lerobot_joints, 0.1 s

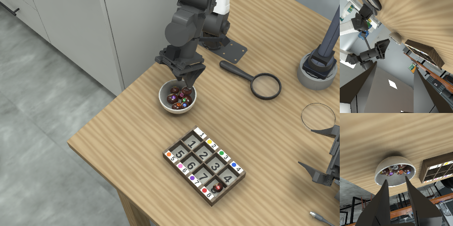R joints 12 -35 142 43 94 22, 263 -253 77, 51 4 -86, 16 98 14, 35. L joints 10 -13 141 16 20 -22, 274 103 117, 3 -96 -27, 86 16 -48, 75. Camera 819 168 1093, -38 -34 -86, -60 80 -4
{"right_j1.pos": 11.6, "right_j2.pos": -35.3, "right_j3.pos": 141.7, "right_j4.pos": 43.2, "right_j5.pos": 93.6, "right_j6.pos": 21.7, "right_grip.pos": 47, "left_j1.pos": 10.5, "left_j2.pos": -13.1, "left_j3.pos": 140.8, "left_j4.pos": 15.7, "left_j5.pos": 20.0, "left_j6.pos": -21.7, "left_grip.pos": 100}

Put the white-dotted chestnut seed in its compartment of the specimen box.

{"right_j1.pos": 11.6, "right_j2.pos": -35.3, "right_j3.pos": 142.1, "right_j4.pos": 43.0, "right_j5.pos": 93.6, "right_j6.pos": 21.7, "right_grip.pos": 47, "left_j1.pos": 10.5, "left_j2.pos": -13.1, "left_j3.pos": 140.8, "left_j4.pos": 15.7, "left_j5.pos": 20.0, "left_j6.pos": -21.7, "left_grip.pos": 100}
